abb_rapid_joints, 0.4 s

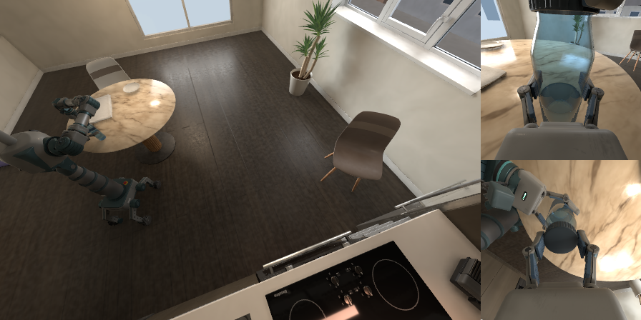R joints 102 5 -100 90 -81 81 0, 442 76 947, 0 0 -100, 99 -11 0, 55. L joints 7 40 -41 113 -141 -2 -9, 454 64 846, 70 -72 0, -72 -70 0, 66. Torso joints 336. Base. Camera -555 -1345 1948, 51 3 -86, 0 -100 -4
T_ROB_R: MoveAbsJ [101.9,5.0,-99.8,89.7,-81.2,81.2,-0.3], vmax, fine, tool0;
T_ROB_R: g_MoveTo 55.4;
T_ROB_L: MoveAbsJ [6.5,39.6,-41.4,113.4,-140.5,-2.0,-8.6], vmax, fine, tool0;
T_ROB_L: g_MoveTo 65.7;
Set_torso [335.7];
Set_base [0.0,0.0,0.0];

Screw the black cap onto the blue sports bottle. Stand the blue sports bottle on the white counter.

T_ROB_R: MoveAbsJ [104.6,4.2,-103.3,89.1,-77.9,78.7,46.7], vmax, fine, tool0;
T_ROB_R: g_MoveTo 45.8;
T_ROB_L: MoveAbsJ [6.3,39.5,-40.9,113.8,-140.6,-1.7,-8.7], vmax, fine, tool0;
T_ROB_L: g_MoveTo 55.8;
Set_torso [333.6];
Set_base [0.0,0.2,0.0];
